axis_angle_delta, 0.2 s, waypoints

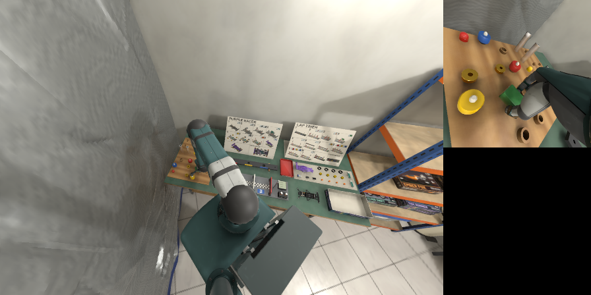R 531 -97 24, 2 5 -100, 95 -31 0, 18, tips 15 24 124, 16 70 125, 6 44 69. Base. Camera -4 125 1053, 45 -38 -81, -65 -76 0

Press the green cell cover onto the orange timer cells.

position: -0.1 -0.1 0.0; rotation: 0.53 -0.23 -0.81 11.7; gripper: 0.4; thumb: 0.1 0.6 -0.1; index: 0.1 -0.5 -0.1; middle: 0.0 0.0 -0.1
base: 0.0 0.0 0.1
